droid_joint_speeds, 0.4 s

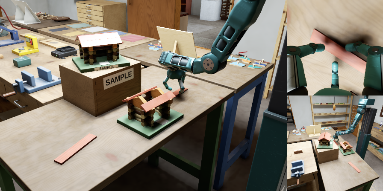R joints -1 17 71 -54 -86 -90, 479 -120 27, 1 -24 -97, -6 97 -24, 58, tips 0 -37 143, 32 19 143, -32 19 143. Torso joints 824. Base. Camera -319 993 648, 62 -65 -44, -72 -69 1

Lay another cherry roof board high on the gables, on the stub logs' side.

[0.01, 0.03, -0.22, -0.01, 0.12, 0.14, 0.63, 0.000, 0.004, -0.006, -0.008, -0.005, -0.009, 0.008, -0.001, -0.010, 0.000, 0.000, 0.000, 0.000]
